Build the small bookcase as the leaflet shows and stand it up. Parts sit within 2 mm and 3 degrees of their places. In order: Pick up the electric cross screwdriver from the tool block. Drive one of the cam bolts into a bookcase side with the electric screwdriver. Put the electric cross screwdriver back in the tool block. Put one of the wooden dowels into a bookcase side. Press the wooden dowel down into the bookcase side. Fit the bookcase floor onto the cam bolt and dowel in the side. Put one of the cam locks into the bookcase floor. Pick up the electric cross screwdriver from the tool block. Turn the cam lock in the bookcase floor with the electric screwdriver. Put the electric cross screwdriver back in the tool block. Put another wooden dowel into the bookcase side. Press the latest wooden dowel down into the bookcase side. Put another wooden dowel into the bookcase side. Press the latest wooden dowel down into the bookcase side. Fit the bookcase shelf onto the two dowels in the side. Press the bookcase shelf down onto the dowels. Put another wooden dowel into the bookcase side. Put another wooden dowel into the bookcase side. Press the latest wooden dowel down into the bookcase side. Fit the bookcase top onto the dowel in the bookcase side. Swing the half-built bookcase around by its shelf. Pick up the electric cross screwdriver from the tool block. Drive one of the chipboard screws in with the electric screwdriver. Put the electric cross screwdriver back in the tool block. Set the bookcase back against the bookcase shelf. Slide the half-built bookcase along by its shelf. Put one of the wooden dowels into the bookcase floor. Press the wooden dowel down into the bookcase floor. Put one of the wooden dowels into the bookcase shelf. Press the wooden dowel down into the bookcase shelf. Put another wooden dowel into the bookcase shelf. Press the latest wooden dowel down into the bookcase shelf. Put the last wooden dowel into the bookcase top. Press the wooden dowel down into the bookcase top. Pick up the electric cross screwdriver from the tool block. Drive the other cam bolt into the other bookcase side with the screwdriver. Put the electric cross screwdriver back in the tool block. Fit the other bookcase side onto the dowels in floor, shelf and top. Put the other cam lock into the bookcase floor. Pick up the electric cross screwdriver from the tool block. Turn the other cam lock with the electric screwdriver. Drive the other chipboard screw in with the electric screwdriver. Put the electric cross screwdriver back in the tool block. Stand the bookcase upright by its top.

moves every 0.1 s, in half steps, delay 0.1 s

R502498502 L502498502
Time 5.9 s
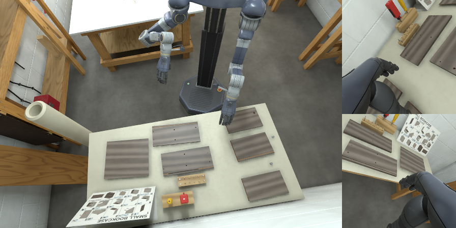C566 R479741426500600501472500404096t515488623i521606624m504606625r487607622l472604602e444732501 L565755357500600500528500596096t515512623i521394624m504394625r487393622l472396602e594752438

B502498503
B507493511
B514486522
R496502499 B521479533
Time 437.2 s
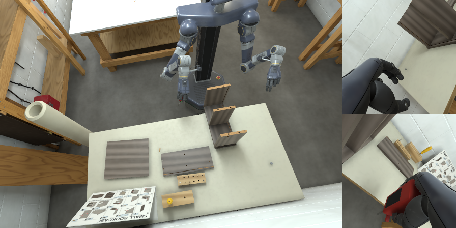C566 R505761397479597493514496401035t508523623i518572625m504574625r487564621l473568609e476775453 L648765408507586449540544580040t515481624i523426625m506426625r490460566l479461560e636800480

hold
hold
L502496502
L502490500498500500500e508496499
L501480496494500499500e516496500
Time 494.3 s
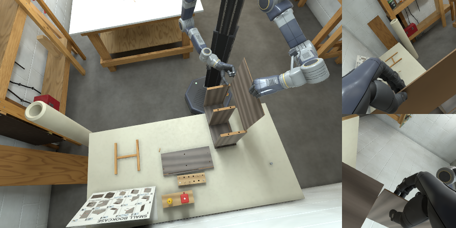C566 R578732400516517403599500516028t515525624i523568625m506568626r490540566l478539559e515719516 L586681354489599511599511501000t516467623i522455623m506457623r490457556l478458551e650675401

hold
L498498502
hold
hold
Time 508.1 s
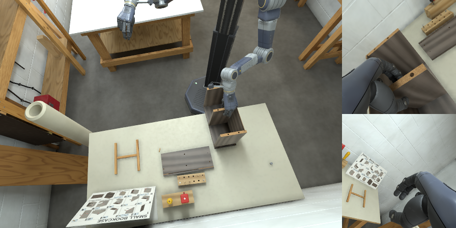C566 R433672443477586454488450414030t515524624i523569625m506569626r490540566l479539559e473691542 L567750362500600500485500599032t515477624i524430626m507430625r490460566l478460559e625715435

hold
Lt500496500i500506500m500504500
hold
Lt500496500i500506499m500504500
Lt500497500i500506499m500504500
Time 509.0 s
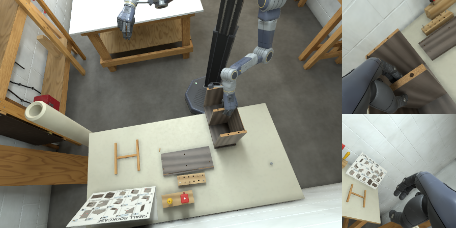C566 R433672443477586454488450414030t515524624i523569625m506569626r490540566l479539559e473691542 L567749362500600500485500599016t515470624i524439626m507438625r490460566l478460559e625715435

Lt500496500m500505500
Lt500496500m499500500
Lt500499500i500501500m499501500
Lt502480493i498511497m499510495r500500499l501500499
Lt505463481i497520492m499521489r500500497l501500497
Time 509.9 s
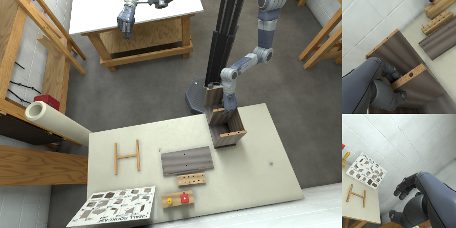C566 R433672443477586454488450414030t515524624i523569625m506569626r490540566l479539559e473691542 L567750362500600500485500599008t515464623i522440625m507441625r490460562l479460557e625715435

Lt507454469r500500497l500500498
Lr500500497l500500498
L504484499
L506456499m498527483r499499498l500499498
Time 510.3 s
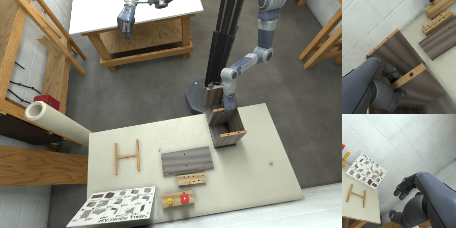C566 R433672443477586454488450414030t515524624i523569625m506569626r490540566l479539559e473691542 L567749362500600501485499599008t515464623i523440625m507440625r491460558l479460553e625715435

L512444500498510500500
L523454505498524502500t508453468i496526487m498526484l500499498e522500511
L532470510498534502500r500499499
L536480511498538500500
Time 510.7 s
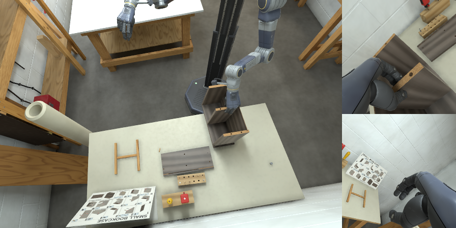C566 R434672443477586454488450414030t515524624i523569625m506569626r490540566l479539559e473691542 L571743362500600500500500600008t519464624i524440625m506443625r490459557l478459552e628715439

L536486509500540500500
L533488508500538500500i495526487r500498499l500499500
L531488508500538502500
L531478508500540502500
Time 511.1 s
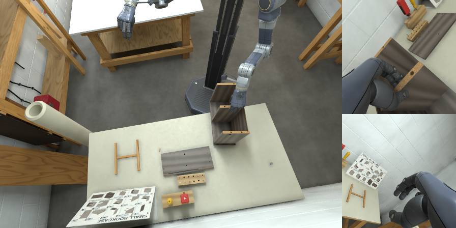C566 R434672443477586454488450414030t515524624i523569625m506569626r490540566l479539559e473691542 L578743364500600501529499596008t520464624i524440625m506444625r490457556l478458551e629717448

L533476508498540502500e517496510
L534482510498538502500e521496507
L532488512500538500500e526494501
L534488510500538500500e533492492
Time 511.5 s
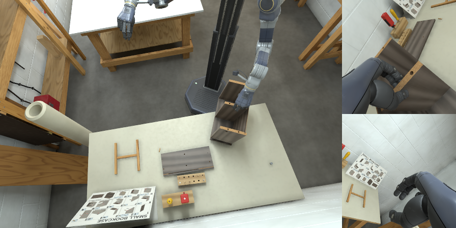C566 R434672443477586454488450414030t515524624i523569625m506569626r490540566l479539559e473691542 L585741365500600500555500583008t520464624i523440625m506444625r490457556l478458551e633717451

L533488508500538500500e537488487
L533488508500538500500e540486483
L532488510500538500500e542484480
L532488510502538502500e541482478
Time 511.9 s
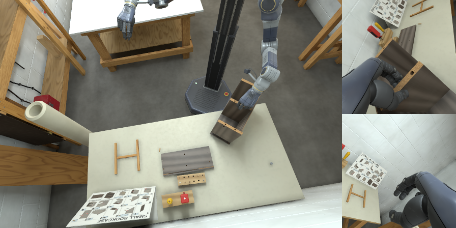C566 R434672443477586454488450414030t515524624i523569625m506569626r490540566l479539559e473691542 L592741366501600500577499564008t520464624i523440625m506444625r490457556l478458551e640714449

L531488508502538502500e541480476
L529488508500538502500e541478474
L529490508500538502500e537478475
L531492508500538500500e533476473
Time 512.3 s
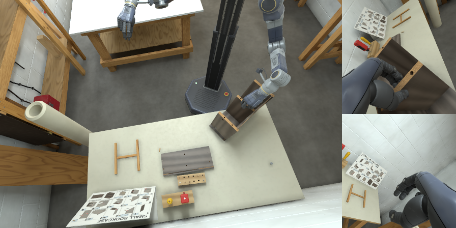C566 R434672443477586454488450414030t515524624i523569625m506569626r490540566l479539559e473691542 L599742367500600500592500539008t520464624i523440625m506444625r490457556l478458551e647710444

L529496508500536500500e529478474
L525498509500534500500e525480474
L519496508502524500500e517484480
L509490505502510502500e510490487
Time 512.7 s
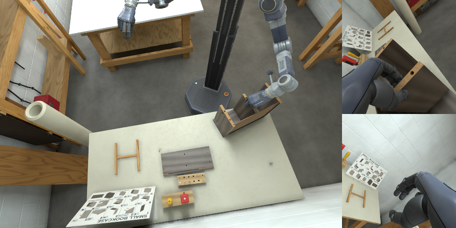C566 R434672443477586454488450414030t515524624i523569625m506569626r490540566l479539559e473691542 L605744367501600500599499516008t520464624i523440625m506444625r490457556l478458551e652707440

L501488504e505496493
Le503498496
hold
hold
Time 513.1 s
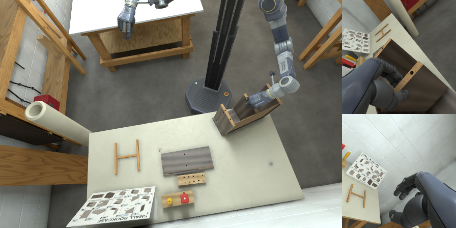C566 R434672443477586454488450414030t515524624i523569625m506569626r490540566l479539559e473691542 L605744367500600501599500515007t521464624i523440625m506444625r490457556l478458551e652707440

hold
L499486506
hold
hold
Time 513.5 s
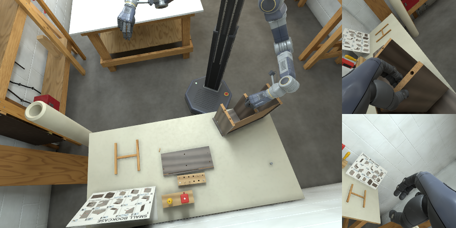C566 R434672443477586454488450414030t515524624i523569625m506569626r490540566l479539559e473691542 L605744368500600501599500516007t521464624i523440625m506444625r490457556l478458551e652707440

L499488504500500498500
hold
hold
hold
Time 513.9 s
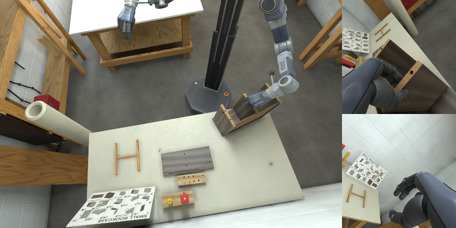C566 R434672443477586454488450414030t515524624i523569625m506569626r490540566l479539559e473691542 L605744368501600501599499516007t521464624i523440625m506444624r490457556l478458551e652707440

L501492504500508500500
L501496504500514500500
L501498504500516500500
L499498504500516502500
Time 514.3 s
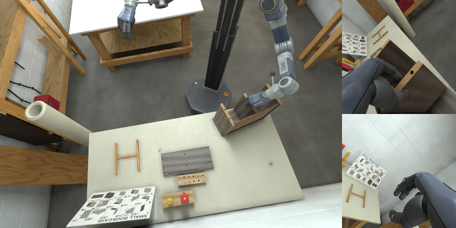C566 R434672443477586454488450414030t515524624i523569625m506569626r490540566l479539559e473691542 L605745368501600500600499507007t521465624i523440625m506445624r490457556l478458551e652706438

L499498504500516500500
L501498504500516500500
L501504504502510500500t501452467m499520487
L502512502502506500500
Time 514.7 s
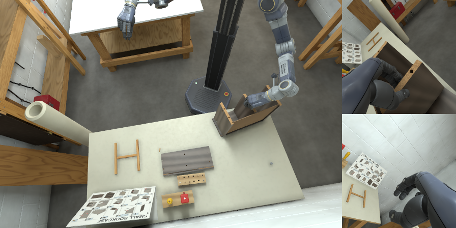C566 R434672443477586453488450414030t515524624i523569625m506569626r490540566l479539559e473691542 L604746368500600500600500497007t523464624i523440625m506446624r490457556l478458551e653704436

L502518500
L504522497e498500500
L504524497e498502502
Lt501453468m499520487e499502504
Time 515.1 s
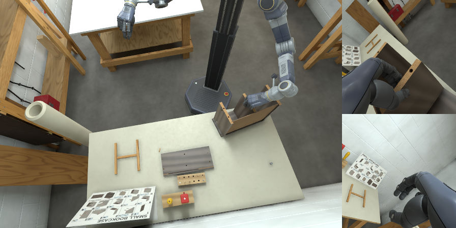C566 R434672444477585453488450414030t515524624i523569625m506569626r490540566l479539559e473691542 L604747369499600500600501496006t523464623i523439625m505446623r490457556l478458551e653704435

hold
hold
L502492498500500500500
hold
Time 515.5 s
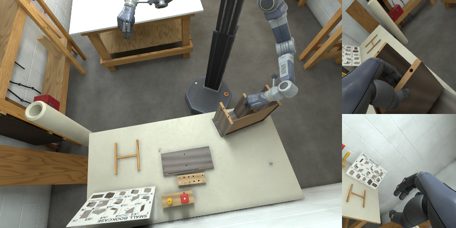C566 R434672444477585453488450414030t515524624i523569625m506569626r490540566l479539559e473691542 L604746368499600500600501495006t524464623i523440625m506446623r490457556l478458551e653704435

hold
hold
hold
L500496502
